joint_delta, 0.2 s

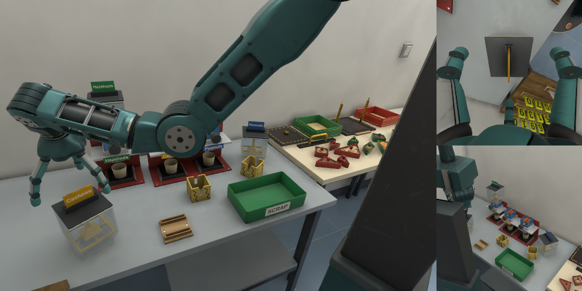R joints -45 33 73 -37 -90 -114, 482 305 221, 0 0 -100, -90 44 0, 148, tips 0 -85 153, 73 42 152, -73 42 152. Torso joints 798. Base. Camera -94 402 611, 60 -64 -49, -71 -70 4

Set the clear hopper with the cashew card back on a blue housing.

R503499469500527518500t500500499i500500500m500500500 B500500500
